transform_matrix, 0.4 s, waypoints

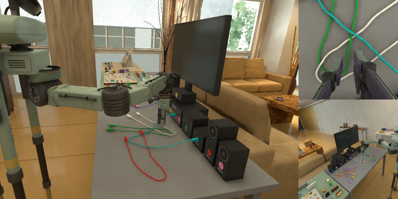R 775 26 48, 0 0 -100, 14 99 0, 19. Base. Camera 477 -856 487, 23 92 -32, 97 -23 4
matrix: -0.990 0.138 -0.002 0.775 0.138 0.990 -0.003 0.026 0.002 -0.003 -1.000 0.048; gripper: 0.019
base: 0.000 0.000 0.000

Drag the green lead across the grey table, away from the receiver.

matrix: -0.990 0.138 -0.001 0.775 0.138 0.990 -0.003 0.026 0.001 -0.003 -1.000 0.017
